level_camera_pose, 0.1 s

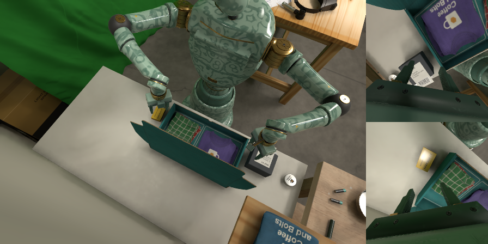R -98 926 463, -6 99 -10, 95 9 31, 66. L 339 902 251, -5 99 -9, -27 8 96, 63. Base. Camera 1864, 2 92 39, 100 -2 0
R476731366494599490595509531066 L585726313495599491473508596063 B500500500

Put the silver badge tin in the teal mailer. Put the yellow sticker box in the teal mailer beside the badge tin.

R474732368494599489598508519067 L593726310494599489462508592063
